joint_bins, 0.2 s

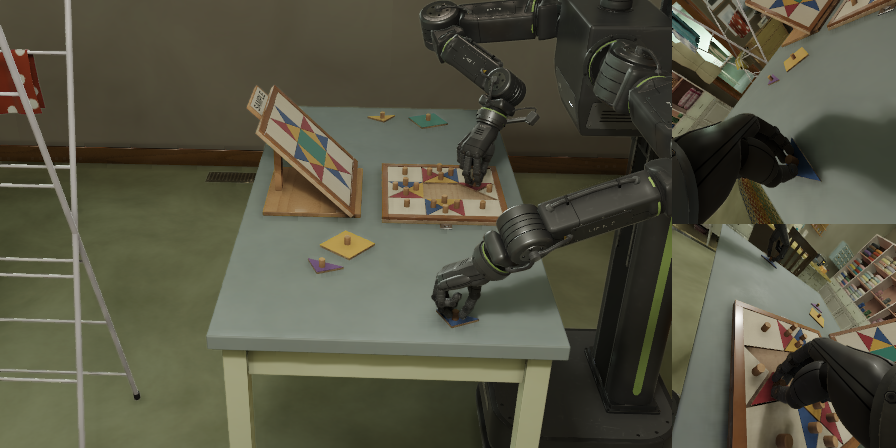R joints 83 19 -109 137 33 -70 80, 300 58 31, 0 0 -100, 64 77 0, 5, tips 12 31 105, 20 46 105, 6 51 105, -8 34 54, -17 33 49. L joints 104 103 -120 92 115 -45 -49, 386 540 22, 0 0 -100, -91 41 0, 9, tips 12 -28 104, 20 -52 105, 6 -49 105, -8 -33 56, -18 -33 50. Torso joints 647. Base. Camera 540 1665 797, 3 -88 -48, -100 -4 0

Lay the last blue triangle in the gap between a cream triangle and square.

127 128 127 129 126 127 129 7 128 128 128 128 128 128 128 128 128 128 128 128 128 128 128 128 128 128 128 128 128 128 4 128 126 128 128 130 128 128 131 128 128 128 128 128 128 128 128 128 128 128
